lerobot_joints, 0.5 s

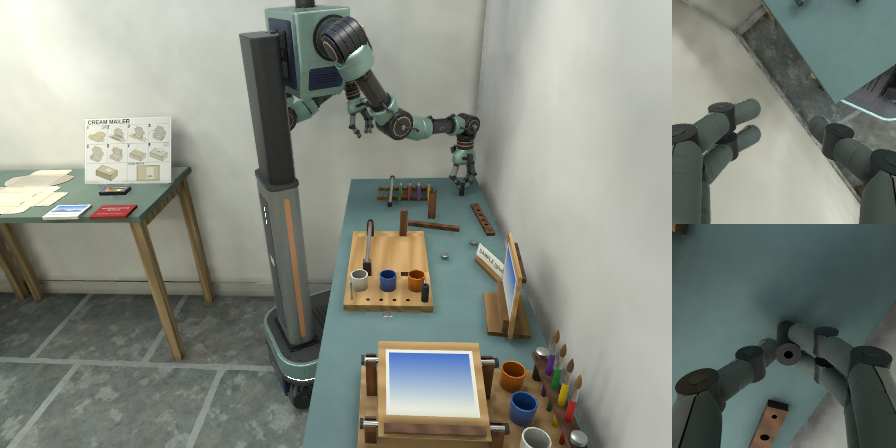R joints 28 -6 55 -5 -84 6, 558 -184 47, 0 0 -100, 100 -4 0, 7, tips 0 -12 145, 12 12 146, -12 13 146. L joints -17 1 135 9 -107 24, 340 205 193, 18 -14 -97, -93 -35 -12, 37, tips 0 28 145, 12 -26 147, -12 -26 147. Torso joints 865. Base. Camera -481 -1449 767, 33 81 -48, 91 -40 -6
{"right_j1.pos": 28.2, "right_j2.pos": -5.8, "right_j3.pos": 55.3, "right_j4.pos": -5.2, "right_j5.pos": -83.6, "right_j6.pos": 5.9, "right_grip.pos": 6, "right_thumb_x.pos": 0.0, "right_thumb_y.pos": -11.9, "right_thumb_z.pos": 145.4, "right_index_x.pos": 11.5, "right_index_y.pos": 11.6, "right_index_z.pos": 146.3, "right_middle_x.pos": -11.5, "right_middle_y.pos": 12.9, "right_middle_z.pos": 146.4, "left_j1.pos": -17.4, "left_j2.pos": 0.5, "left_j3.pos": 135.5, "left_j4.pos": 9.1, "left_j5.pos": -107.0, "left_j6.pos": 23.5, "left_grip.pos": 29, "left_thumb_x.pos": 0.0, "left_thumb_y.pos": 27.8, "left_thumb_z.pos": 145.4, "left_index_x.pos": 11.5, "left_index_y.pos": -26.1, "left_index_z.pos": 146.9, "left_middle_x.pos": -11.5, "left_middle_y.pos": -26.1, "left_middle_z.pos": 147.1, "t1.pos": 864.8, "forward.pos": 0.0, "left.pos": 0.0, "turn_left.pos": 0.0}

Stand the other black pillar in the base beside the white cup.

{"right_j1.pos": 18.5, "right_j2.pos": -6.3, "right_j3.pos": 75.7, "right_j4.pos": -6.0, "right_j5.pos": -93.2, "right_j6.pos": 4.8, "right_grip.pos": 0, "right_thumb_x.pos": 0.0, "right_thumb_y.pos": 2.2, "right_thumb_z.pos": 139.0, "right_index_x.pos": 11.5, "right_index_y.pos": 1.6, "right_index_z.pos": 142.1, "right_middle_x.pos": -11.5, "right_middle_y.pos": 1.1, "right_middle_z.pos": 141.5, "left_j1.pos": -17.6, "left_j2.pos": 0.5, "left_j3.pos": 135.6, "left_j4.pos": 9.1, "left_j5.pos": -107.0, "left_j6.pos": 23.5, "left_grip.pos": 29, "left_thumb_x.pos": 0.0, "left_thumb_y.pos": 27.5, "left_thumb_z.pos": 146.1, "left_index_x.pos": 11.5, "left_index_y.pos": -25.4, "left_index_z.pos": 146.9, "left_middle_x.pos": -11.5, "left_middle_y.pos": -25.4, "left_middle_z.pos": 147.0, "t1.pos": 864.8, "forward.pos": -0.1, "left.pos": 0.0, "turn_left.pos": 0.0}
